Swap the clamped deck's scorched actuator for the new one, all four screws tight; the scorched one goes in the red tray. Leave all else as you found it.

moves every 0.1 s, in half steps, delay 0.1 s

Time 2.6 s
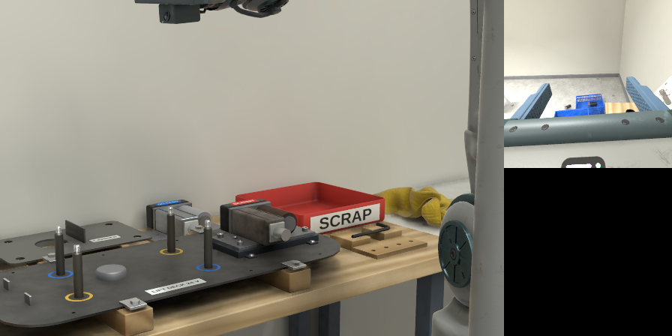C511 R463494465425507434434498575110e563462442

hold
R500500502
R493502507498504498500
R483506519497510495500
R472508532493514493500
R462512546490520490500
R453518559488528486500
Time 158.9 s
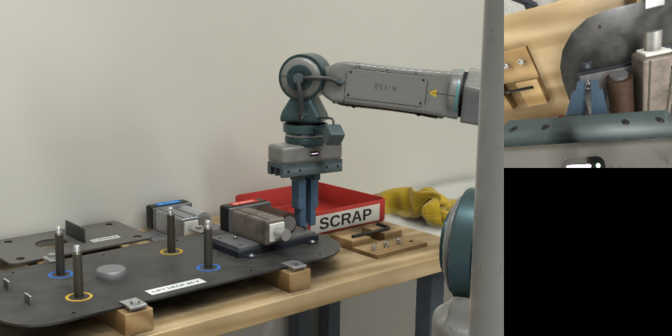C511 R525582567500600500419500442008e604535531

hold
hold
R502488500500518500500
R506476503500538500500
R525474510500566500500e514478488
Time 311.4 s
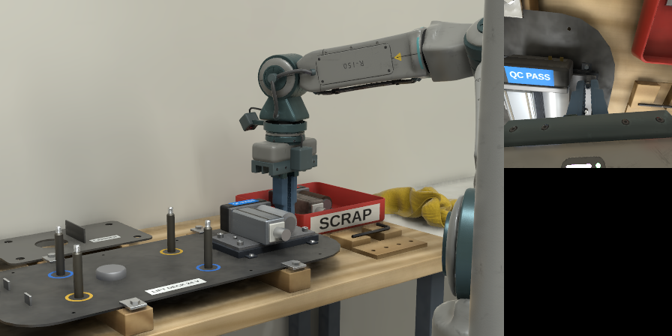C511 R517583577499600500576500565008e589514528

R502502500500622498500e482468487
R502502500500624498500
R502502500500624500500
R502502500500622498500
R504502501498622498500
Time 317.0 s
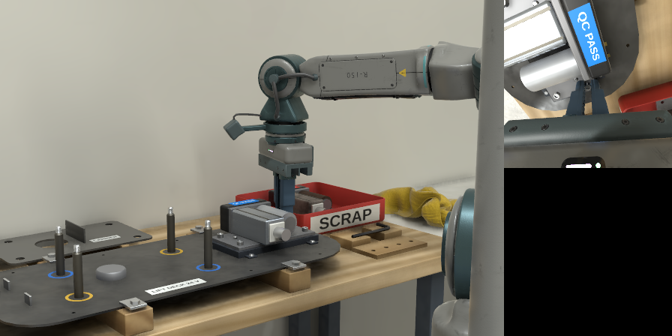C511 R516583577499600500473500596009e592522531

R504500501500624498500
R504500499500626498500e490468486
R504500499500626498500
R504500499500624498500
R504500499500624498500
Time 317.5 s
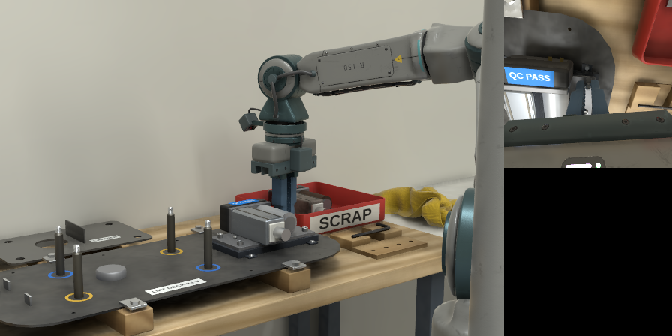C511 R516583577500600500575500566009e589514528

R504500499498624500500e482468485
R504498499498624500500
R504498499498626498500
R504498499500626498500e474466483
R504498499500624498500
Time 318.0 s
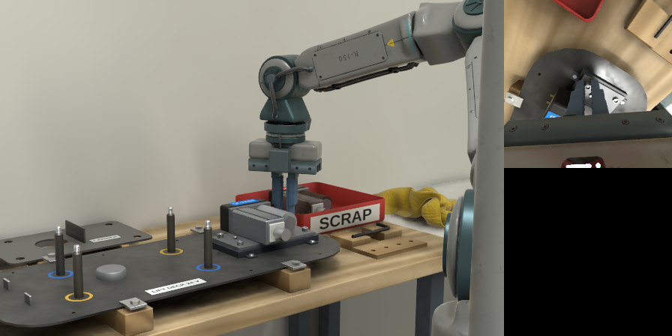C511 R516584577499600500592501461009e584504524

R504498499498624498500
R504498499498624498500
R504498499498624498500e470472483
R504498499500624498500
R504498499500572498500
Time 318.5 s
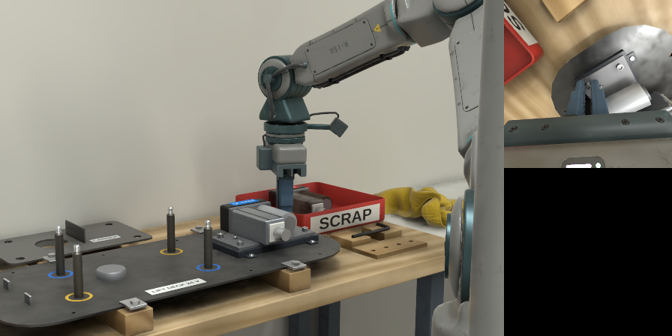C511 R516584577499600500505500400009e576497519

R504498499500476498500
R504498499498406500510
R504498499498380500504e533532520
R502498498500376500500
R500502500500376500500
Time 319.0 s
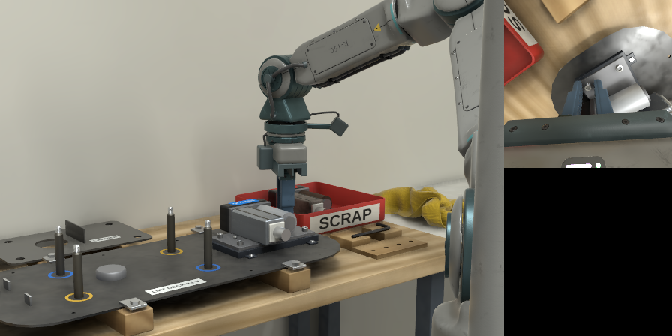C511 R517583577500600500528500404013e578498520

R498502500500378500500
R500500500500378500500e527536521
R500500500500376500500
R500502500500376500500
R500502498500378500500
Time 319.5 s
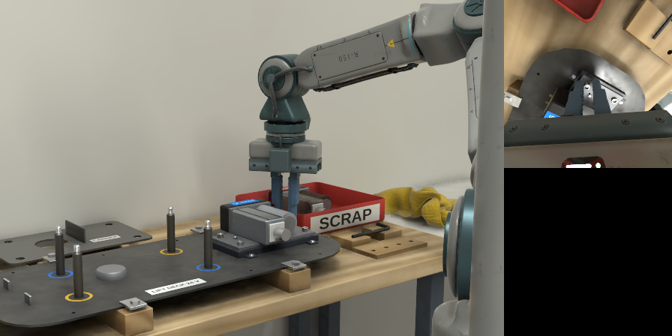C511 R517583577500600500599500484013e585507525

R500500498500378500500e519538517
R500500500500378500500
R500502502500378502500
R500500500500376502500
R500500500500376500500e510534514
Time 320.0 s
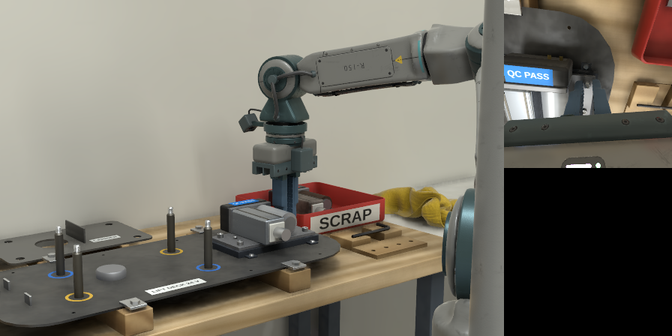C511 R517584577500600500558500582013e590516529

R498500500500378500500
R498500500500378500500
R500500500500376500500e506532511
R500500500500376500500
R500502500500378500500
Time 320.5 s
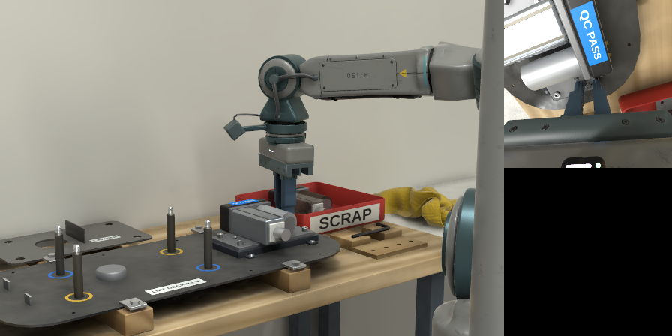C511 R517583577500600500451500587013e592524532

R500500500500378500500e502530511
R498500500498376500500
R500500500498376500500
R500500498500378500500e501522506
R500500500500378502500
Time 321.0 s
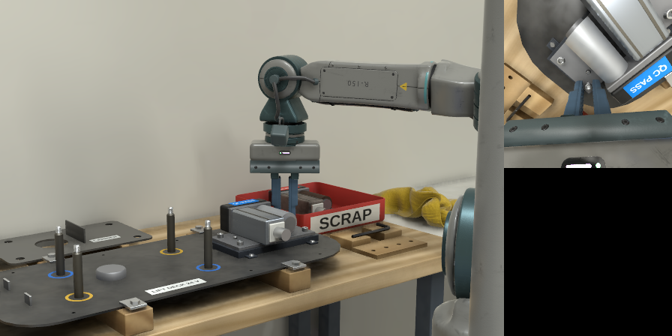C511 R517583577500600500400500493013e593531534

R500502500500430500487
R500500500500526500500e500498500
R500500500500596498500
R500500500500620498500
R502500500500624498500e499480494
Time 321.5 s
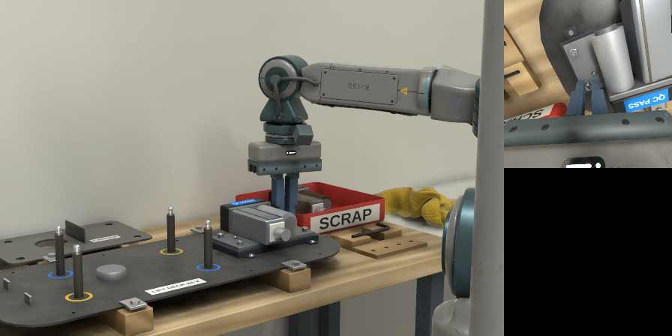C511 R517584577500600500404500473008e593532534

R502500500500624500500
R502500500500624500500
R502500500500622498500
R502500500500622498500e495472491
R502500500500624498500
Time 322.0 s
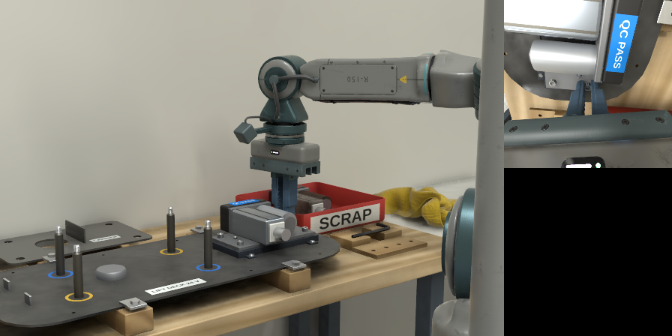C511 R517584577500600500434500575008e592525532

R502500500500624498500
R502500498500624498500e494470489
R502500498500622498500
R504500499500622498500
R504498499500624498500
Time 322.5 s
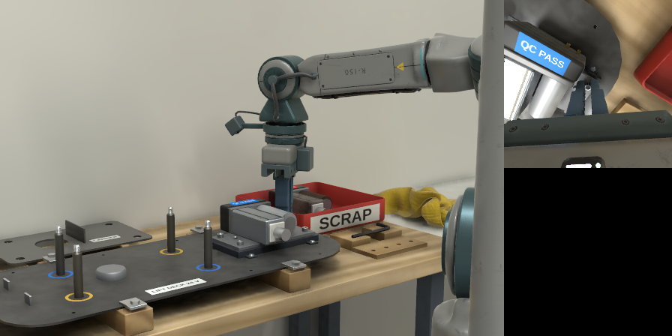C511 R516584577500600500540500592008e590518530

R504498499500624498500e486468485
R504498499500622498500
R504498499500622498500
R504498499498624498500
R504498499498624500500e478468484
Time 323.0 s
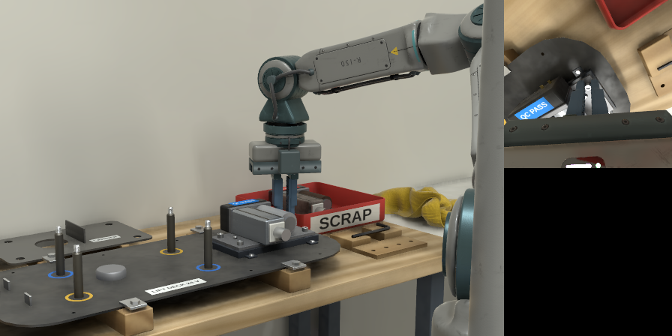C511 R516584577500600500600500504008e586509526

R504498499500624498500
R504498499500622498500
R504498499500622498500e474470483
R504498499498624498500
R504498499498624498500
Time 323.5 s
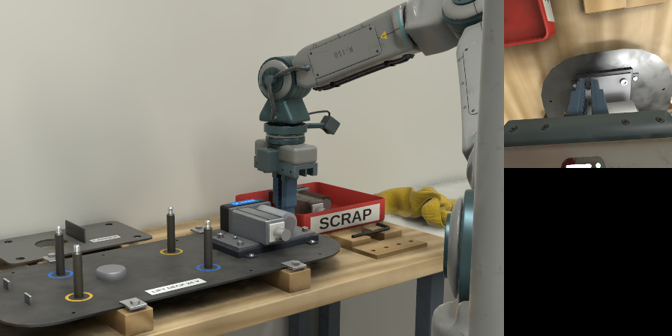C511 R517584577499600500547501412008e580500521

R504498499500622498500
R504498499500596498500
R504498501500550500500
hold
hold
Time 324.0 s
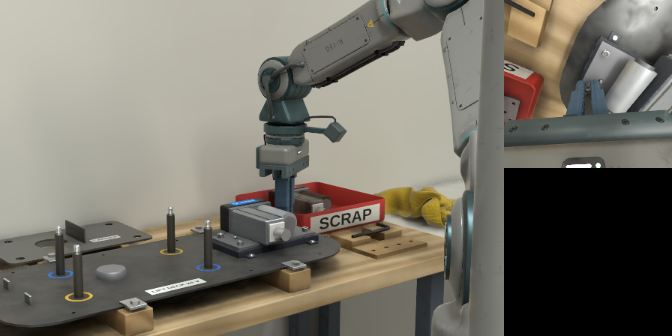C511 R516584577499600500461500408008e573494517

R500500500500500500500
hold
hold
hold
R502498500500448498510
R504498501500398498505
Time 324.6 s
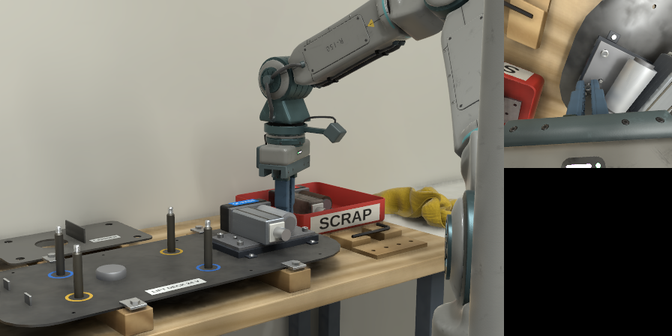C511 R516584577499600500463500407008e573494517

R504498499498378500500
R500500498498378500500e533532520
R498500500500378500500
R500500500500378500500
R500500500500376500500
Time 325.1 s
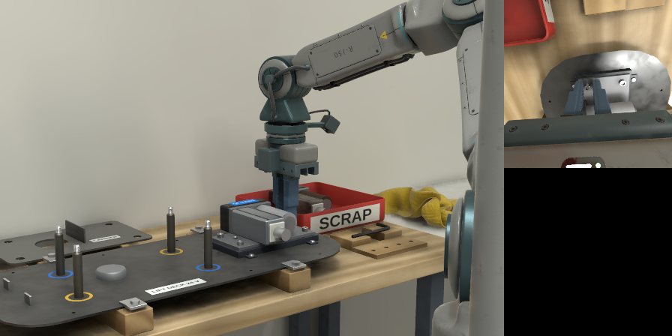C511 R517584577500600500567500425013e580501522

R500502500500376500500e527536519
R500502500500378502500
R500500500500378502500
R500500498500376500500
R500500498500376500500e518536515
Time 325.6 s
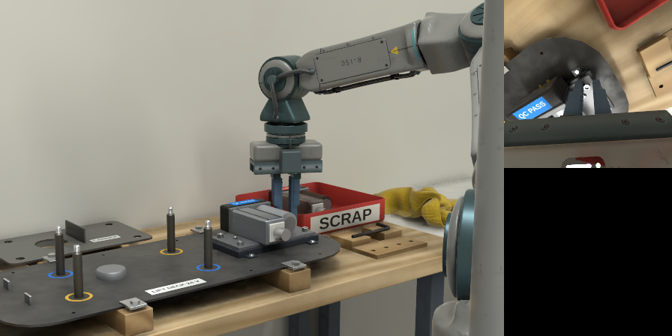C511 R517584577500600500596500528013e587510526

R500502500500378500500
R500500502500378500500
R500500500500378500500
R500502500500378502500e514536515
R500502500500376502500
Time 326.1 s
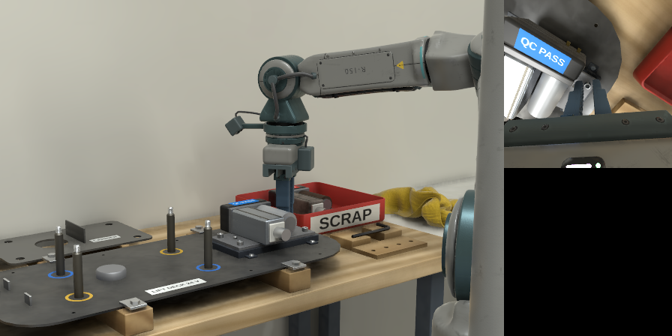C511 R517584577500600500516500599013e590518530

R498500500500376500500
R498500498500378500500e504532511
R498500500500378500500
R502502500500376500500
R500500500500376500500e503528509
